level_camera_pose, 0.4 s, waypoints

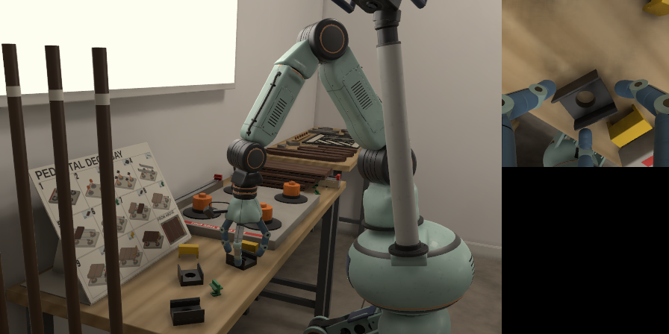R 0 469 1096, 0 100 0, 18 0 98, 76, tips 0 -46 146, 39 23 146, -40 23 146. Base. Camera 499, 1 22 98, 100 -5 0
R500617524500600500518500598076t500500500i500500500m500500500 B500500500

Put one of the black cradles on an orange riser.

R500621524500600500518500598076
